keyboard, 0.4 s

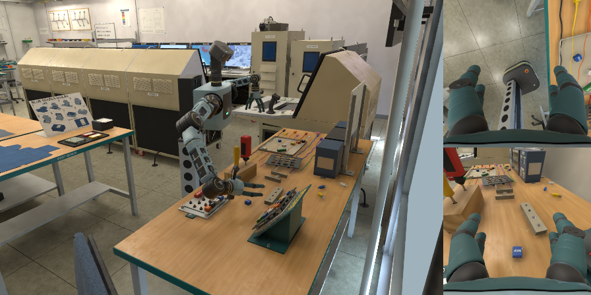R 111 614 1177, 68 31 67, 70 -1 -71, 112, tips 19 -65 131, 19 65 131, -19 65 131, -19 -65 131. L 234 506 2161, 0 100 0, 70 0 -71, 112, tips 19 66 131, 19 -66 131, -19 -66 131, -19 66 131. Base. Camera 703, 0 35 94, 100 1 0

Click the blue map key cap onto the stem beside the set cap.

R> a7 f6 s8 k12 q16 j9 x36 thumb 0 16 -2 index 0 -14 -1 middle 0 -15 -1 ring 0 14 0
